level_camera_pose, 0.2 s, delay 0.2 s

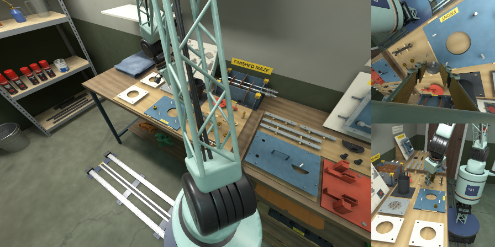R 7 572 666, 44 88 -14, -35 32 88, 47. Base. Camera 678, 0 74 67, 100 0 0
R502643416544588486465532588047 B500500500

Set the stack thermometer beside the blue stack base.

R483643424562578510452527583043
